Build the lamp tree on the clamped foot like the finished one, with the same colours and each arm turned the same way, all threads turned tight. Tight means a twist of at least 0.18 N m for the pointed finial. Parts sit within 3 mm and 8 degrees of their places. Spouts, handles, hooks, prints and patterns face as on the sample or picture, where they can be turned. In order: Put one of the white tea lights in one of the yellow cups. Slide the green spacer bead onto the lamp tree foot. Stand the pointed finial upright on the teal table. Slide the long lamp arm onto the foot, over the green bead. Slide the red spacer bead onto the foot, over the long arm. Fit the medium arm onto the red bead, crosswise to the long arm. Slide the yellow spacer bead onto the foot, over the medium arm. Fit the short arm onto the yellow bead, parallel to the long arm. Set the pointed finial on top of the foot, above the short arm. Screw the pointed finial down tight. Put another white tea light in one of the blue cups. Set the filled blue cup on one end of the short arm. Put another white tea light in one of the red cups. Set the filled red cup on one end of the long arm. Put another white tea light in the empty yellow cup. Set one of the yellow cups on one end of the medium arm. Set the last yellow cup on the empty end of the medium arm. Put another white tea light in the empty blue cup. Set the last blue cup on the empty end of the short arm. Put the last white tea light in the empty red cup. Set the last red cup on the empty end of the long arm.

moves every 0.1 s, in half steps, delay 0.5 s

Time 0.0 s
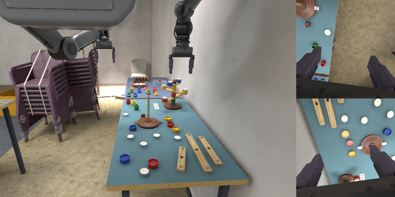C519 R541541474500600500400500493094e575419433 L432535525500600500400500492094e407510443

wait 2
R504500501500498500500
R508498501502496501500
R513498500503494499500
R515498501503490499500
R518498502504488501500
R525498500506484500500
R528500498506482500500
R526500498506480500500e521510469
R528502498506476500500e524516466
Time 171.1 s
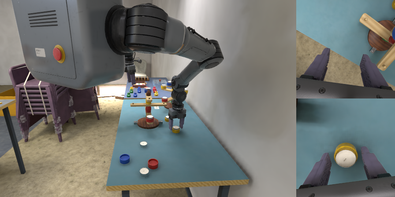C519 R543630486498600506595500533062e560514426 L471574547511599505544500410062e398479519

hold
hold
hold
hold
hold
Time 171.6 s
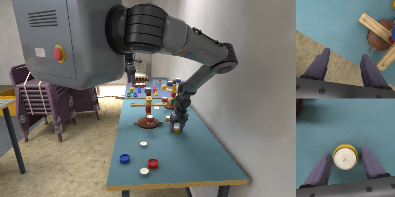C519 R543632486492597524595500533062e567517415 L471574547511599505544499410062e398479519

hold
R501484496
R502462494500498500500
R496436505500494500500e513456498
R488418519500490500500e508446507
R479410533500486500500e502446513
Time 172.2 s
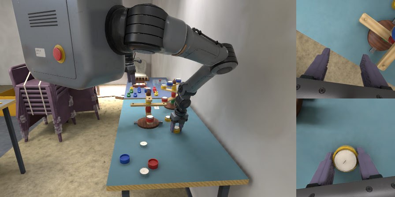C519 R543633486492597525595500533046e567517415 L471574547511599505544500410062e398479519

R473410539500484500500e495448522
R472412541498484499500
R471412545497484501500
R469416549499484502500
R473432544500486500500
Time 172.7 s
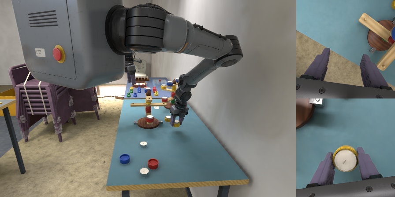C519 R542620487491596525593499537046e570508414 L471574547511599505544500410062e398479519

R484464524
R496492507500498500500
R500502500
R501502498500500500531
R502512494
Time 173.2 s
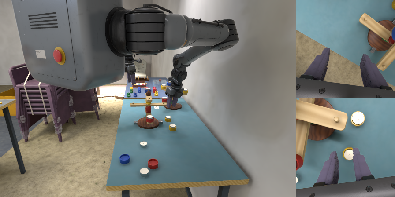C519 R534595499487597522586500550031e567495421 L471574547511599505544500410062e398480519

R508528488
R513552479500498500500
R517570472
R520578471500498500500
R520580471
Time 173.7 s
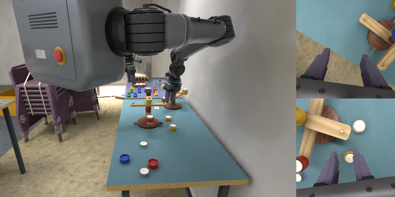C519 R532591502486597522585500553031e565492423 L471574547511599505544500410062e398480519

R520578471500498500500
R518572470
R514554477500498500500
R509534486
R504516495
